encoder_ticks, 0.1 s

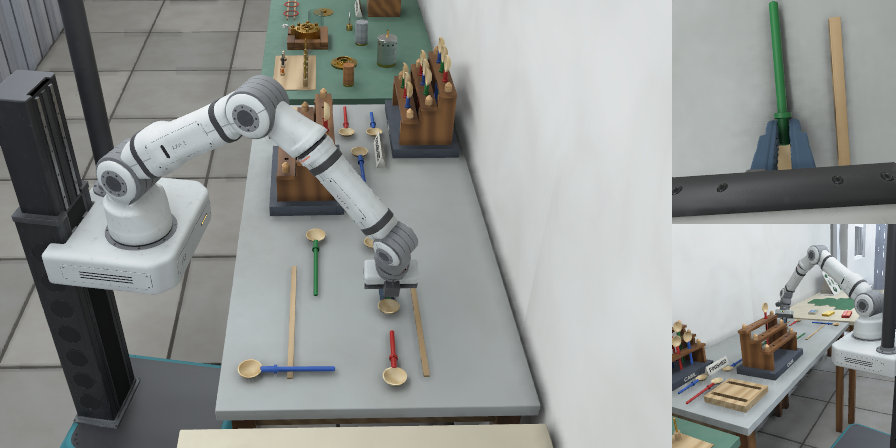R joints 14 51 85 23 56 50, 646 -70 866, -7 35 -93, 98 19 0, 11. Torso joints 517. Base. Camera 722 -1274 1969, -12 79 -60, 99 16 0
2206,2623,3016,2313,2682,2620,11,517,0,0,2048

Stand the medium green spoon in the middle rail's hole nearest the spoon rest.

2206,2621,3016,2313,2684,2621,0,517,0,0,2048
